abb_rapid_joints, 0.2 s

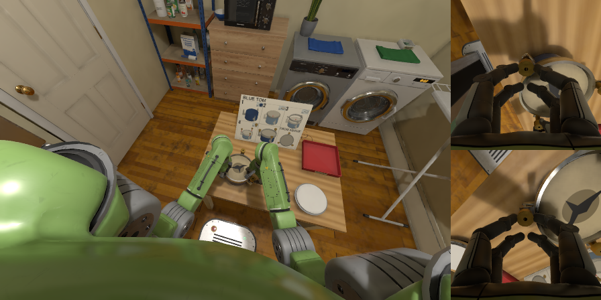R joints -22 -22 52 71 135 127 103, 415 -61 872, 0 0 -100, 58 82 0, 22, tips 19 -19 147, 18 19 146, -18 10 145, -18 -10 145. L joints -15 -22 41 86 49 -133 -131, 401 112 873, 0 -1 -100, 97 -26 1, 21, tips 18 19 147, 18 -18 146, -18 -10 143, -18 10 143. Torso joints 796. Base. Camera 98 18 1627, 49 13 -86, 26 -97 0
T_ROB_R: MoveAbsJ [-22.1,-21.7,52.5,70.5,135.5,126.5,102.7], vmax, fine, tool0;
T_ROB_R: g_MoveTo 22.3;
T_ROB_R: Set_thumb [18.6,-19.4,146.7];
T_ROB_R: Set_index [18.4,18.8,146.2];
T_ROB_R: Set_middle [-18.4,10.0,144.7];
T_ROB_R: Set_ring [-18.4,-10.0,144.7];
T_ROB_L: MoveAbsJ [-14.8,-22.1,41.1,86.4,49.0,-132.7,-131.3], vmax, fine, tool0;
T_ROB_L: g_MoveTo 21.0;
T_ROB_L: Set_thumb [18.1,18.5,146.7];
T_ROB_L: Set_index [18.4,-18.5,146.3];
T_ROB_L: Set_middle [-18.4,-10.3,143.4];
T_ROB_L: Set_ring [-18.4,9.8,143.4];
Set_torso [796.1];
Set_base [0.0,0.0,0.0];

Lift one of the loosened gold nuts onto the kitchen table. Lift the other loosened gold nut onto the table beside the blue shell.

T_ROB_R: MoveAbsJ [-23.2,-21.8,55.1,67.0,136.2,125.3,77.4], vmax, fine, tool0;
T_ROB_R: g_MoveTo 6.5;
T_ROB_R: Set_thumb [18.6,-3.9,140.7];
T_ROB_R: Set_index [18.4,-1.1,138.3];
T_ROB_R: Set_middle [-18.4,-3.6,138.1];
T_ROB_R: Set_ring [-18.4,3.6,138.1];
T_ROB_L: MoveAbsJ [-14.5,-22.8,45.3,81.8,47.5,-130.7,-104.7], vmax, fine, tool0;
T_ROB_L: g_MoveTo 5.3;
T_ROB_L: Set_thumb [18.1,3.8,140.7];
T_ROB_L: Set_index [18.4,1.0,138.5];
T_ROB_L: Set_middle [-18.4,-0.3,139.0];
T_ROB_L: Set_ring [-18.4,-0.6,138.8];
Set_base [0.1,0.1,0.0];
